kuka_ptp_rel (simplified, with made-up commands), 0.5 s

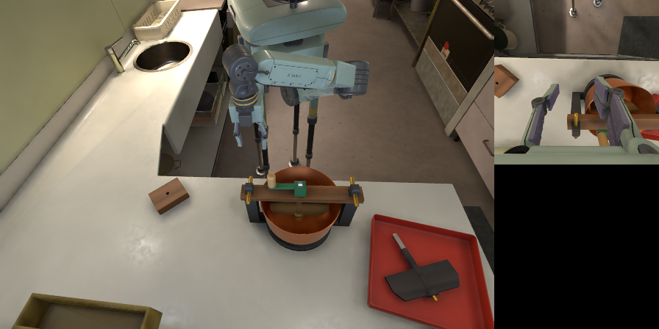R joints -17 124 65 87 55 112 113, 575 -264 1126, 1 1 -100, 30 95 1, 60. Torso joints 587. Base. Camera 1110 -326 1672, -63 4 -77, 21 97 -12

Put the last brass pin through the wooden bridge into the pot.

END
